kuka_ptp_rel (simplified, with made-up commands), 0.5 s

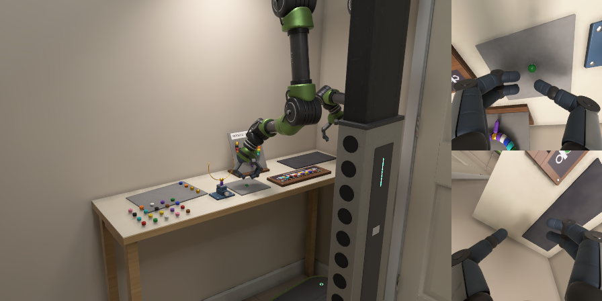R joints 16 -21 110 -34 -108 -57, 276 -339 937, 7 -4 -100, 79 61 3, 60, tips 0 -39 137, 12 38 139, -12 38 139. L joints -19 -19 92 -39 -67 -82, 344 186 842, 7 -11 -99, 45 89 -7, 20, tips 0 19 129, 12 -18 130, -12 -18 131. Torso joints 828. Base. Camera -921 1343 1487, 74 -61 -29, -63 -77 -1

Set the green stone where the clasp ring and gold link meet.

R: PTP_REL {A1 -0.02, A2 -0.04, A3 0.05, A4 0.00, A5 -0.01, A6 0.02}
R: GRIP(59.8)
L: PTP_REL {A1 0.74, A2 -0.01, A3 -0.55, A4 -0.12, A5 1.49, A6 -0.81}
L: GRIP(20.4)
